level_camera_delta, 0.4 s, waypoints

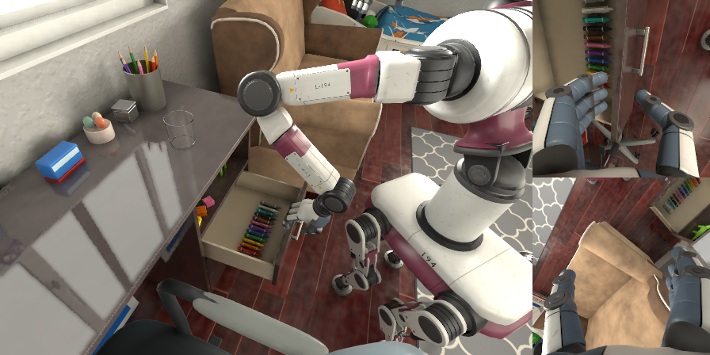R 347 203 944, 0 100 0, -90 0 -43, 126, tips 0 -75 145, 23 74 147, 0 74 147, -23 74 147. L 148 746 537, -31 92 24, 87 37 -31, 39, tips 0 30 145, 23 -27 147, 0 -27 146, -23 -27 146. Camera 905, 4 70 71, 100 -6 0

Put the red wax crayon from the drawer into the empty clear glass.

R500500500 L409502493492500480501t500500500i500500500m500500500r500500500
